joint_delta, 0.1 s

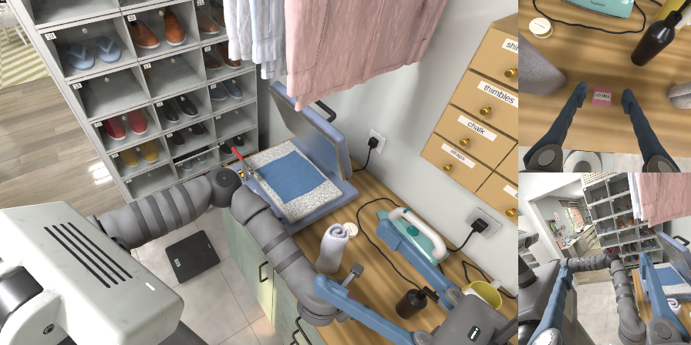R joints 49 42 30 132 -88 105 -17, 292 -225 1376, 25 96 -7, 96 -26 -11, 124. L joints 87 -15 -108 92 -158 86 69, 453 -260 893, 55 -26 -79, -43 -90 0, 65. Camera 71 -229 1755, 53 40 -75, 58 -82 -2

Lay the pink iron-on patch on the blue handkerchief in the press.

R500500501500500500500500 L487494490485492488511500
